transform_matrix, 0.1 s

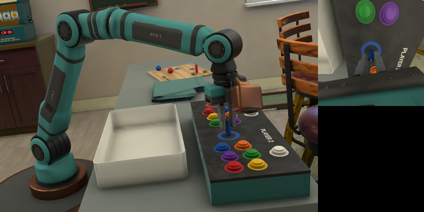R 690 -586 851, 0 0 -100, 99 13 0, 20. Base. Camera 393 -1473 1238, 11 94 -32, 98 -16 -12
matrix: -0.133 0.991 -0.005 0.690 0.991 0.133 0.001 -0.586 0.002 -0.005 -1.000 0.851; gripper: 0.020
base: 0.000 0.000 0.000

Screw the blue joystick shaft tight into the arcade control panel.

matrix: -0.721 0.693 -0.005 0.690 0.693 0.721 -0.001 -0.586 0.003 -0.005 -1.000 0.851
